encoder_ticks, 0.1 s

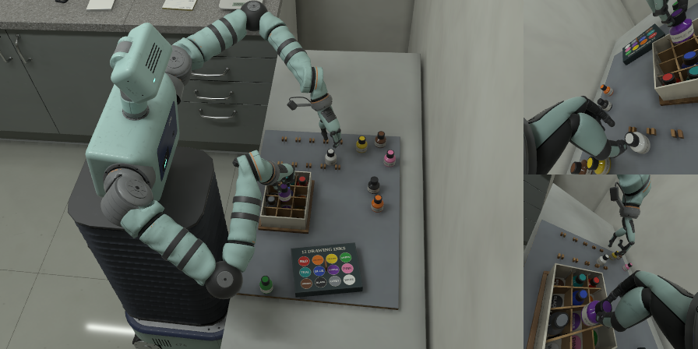R joints 60 38 -45 126 81 -103 70, 420 -17 134, 1 0 -100, 71 71 1, 9, tips 13 24 104, 13 53 105, 6 37 53. L joints 81 71 -79 106 96 -47 23, 534 182 109, 0 0 -100, -71 71 0, 16, tips 12 -20 104, 12 -60 105, 6 -36 62. Torso joints 230. Base. Camera 623 -1014 1482, -16 60 -78, 99 15 -9
2734,2479,1531,3479,2973,875,2847,9,13,24,104,13,53,105,6,37,53,2974,2859,1148,3251,3139,1518,2307,16,12,-20,104,12,-60,105,6,-36,62,230,0,0,2048

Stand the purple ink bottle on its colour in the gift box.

2734,2478,1532,3478,2977,875,2845,0,15,44,98,16,34,98,6,37,53,2974,2859,1148,3251,3139,1518,2308,15,12,-20,104,12,-60,105,6,-36,62,230,0,0,2048
